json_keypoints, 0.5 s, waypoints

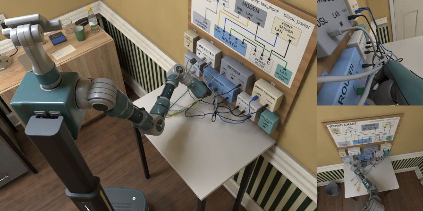R 432 -595 118, 39 -67 -63, -89 -45 -7, 0, tips 9 41 124, 17 50 125, 6 45 63, -10 43 56, -22 42 51. Base. Camera -626 -485 1248, 64 11 -76, 8 -99 -8
{"arm": {"points": [385.1, -514.7, 193.1, 441.3, -590.8, 118.7, 423.5, -599.9, 117.2], "thumb": [8.9, 41.4, 124.0], "index": [16.9, 50.4, 125.4], "middle": [6.1, 45.0, 62.9], "ring": [-9.8, 42.6, 55.7], "little": [-22.0, 41.6, 51.0]}, "base": [0.0, 0.0, 0.000]}

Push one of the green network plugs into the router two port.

{"arm": {"points": [382.4, -512.3, 193.0, 439.8, -587.5, 118.6, 422.2, -596.8, 117.1], "thumb": [17.4, 67.6, 112.4], "index": [22.1, 22.6, 110.8], "ring": [-9.9, 42.8, 55.5], "little": [-21.3, 40.9, 51.6]}, "base": [0.3, -0.3, 0.001]}
